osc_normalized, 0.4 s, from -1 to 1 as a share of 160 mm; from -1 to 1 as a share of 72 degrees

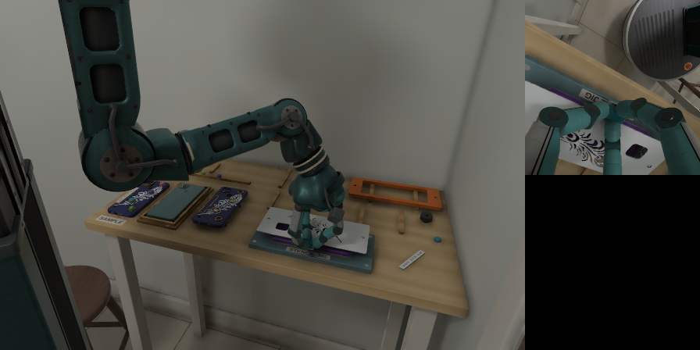R 361 -35 55, -3 4 -100, -71 71 5, 10, tips 0 -13 151, 12 7 152, -11 6 152. Base. Camera 28 -495 483, 40 80 -46, 89 -45 0

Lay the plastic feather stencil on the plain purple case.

[0.000, 0.001, -0.057, 0.000, 0.000, 0.000, 1.00, 0.000, 0.000, 0.000, 0.000, 0.000, 0.000, 0.000, 0.000, 0.000, 0.000, 0.000, 0.000]
